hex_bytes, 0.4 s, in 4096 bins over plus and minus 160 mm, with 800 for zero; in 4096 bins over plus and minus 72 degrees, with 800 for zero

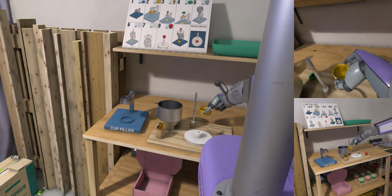R 288 406 935, -58 77 27, 42 0 91, 28, tips 15 16 122, 15 82 123, 6 35 83, -8 30 75, -18 32 67. Camera 1300, 1 36 93, 100 -3 0

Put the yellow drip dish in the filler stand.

B7D82A4BC800800800DD380080C7FE8008008008017FF7F48028027E78057FD7EF
